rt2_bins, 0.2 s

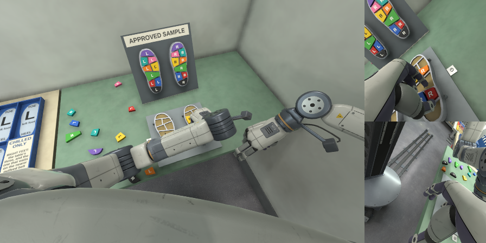R 365 -188 107, 0 1 -100, -49 87 1, 86, tips 15 -4 124, 24 98 126, 6 98 126, -10 40 66, -22 39 60. L 465 -16 55, 1 0 -100, -89 -45 -1, 17, tips 15 -25 124, 15 -69 125, 7 -44 68, -10 -41 59, -21 -40 54. Base. Head 10 57. Camera 119 12 624, 53 9 -84, 17 -99 0

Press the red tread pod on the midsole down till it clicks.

0 128 128 128 128 128 128 25 128 128 128 128 128 128 128 128 128 128 128 128 128 128 128 134 134 131 136 113 128 208 128 129 128 128 128 128 127 128 132 128 127 130 127 128 127 128 128 128 128 128
